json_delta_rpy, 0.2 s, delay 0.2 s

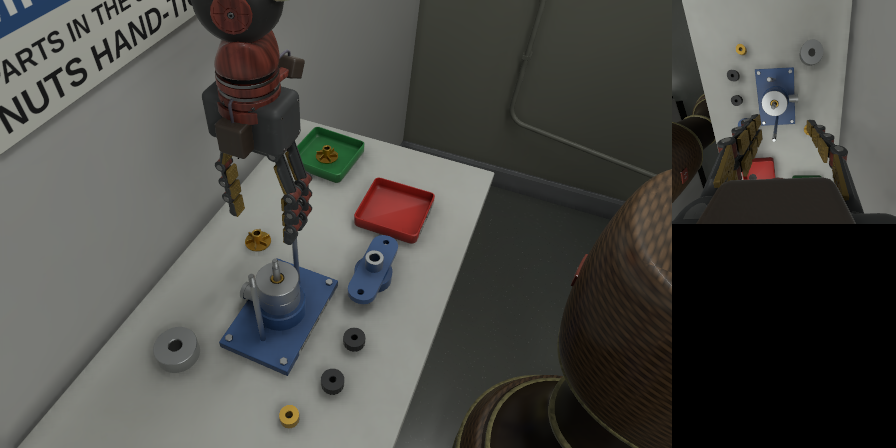R 567 364 194, 1 0 -100, 98 17 1, 73. Camera 229 692 670, 39 -56 -73, -82 -57 0

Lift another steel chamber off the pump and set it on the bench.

{"arm": {"position": {"x": -1.8, "y": 2.6, "z": -31.3}}}
